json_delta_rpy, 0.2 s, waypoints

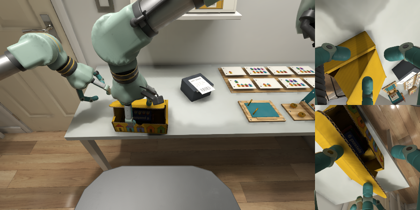R 410 74 184, 17 -1 -98, -44 89 -9, 78, tips 0 -47 147, 40 23 146, -40 24 147. L 542 222 133, 24 -40 -89, 97 14 20, 53, tips 0 34 135, 30 -17 136, -30 -18 136. Base. Head 0 47. Camera 105 3 530, 68 0 -73, 0 -100 0

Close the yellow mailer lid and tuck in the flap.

{"right": {"position": {"x": -0.4, "y": 0.2, "z": -0.3}, "rotation": {"roll": -0.1, "pitch": 0.1, "yaw": 0.0}, "grip": 0.54, "thumb": {"thumb_x": 0.0, "thumb_y": -0.1, "thumb_z": -0.3}, "index": {"index_x": 0.4, "index_y": 0.1, "index_z": 0.0}, "middle": {"middle_x": 1.5, "middle_y": 0.2, "middle_z": 0.0}}, "left": {"position": {"x": 36.7, "y": -22.8, "z": -1.3}, "rotation": {"roll": 6.9, "pitch": 2.2, "yaw": -1.9}, "grip": 0.42, "thumb": {"thumb_x": 0.0, "thumb_y": 3.0, "thumb_z": 3.0}, "index": {"index_x": 2.6, "index_y": -1.1, "index_z": 3.5}, "middle": {"middle_x": -2.8, "middle_y": -1.2, "middle_z": 3.4}}, "base": {"forward": 0.0, "left": 0.1, "turn_left": 0.0}, "head": {"pan": -0.1, "tilt": 0.0}}
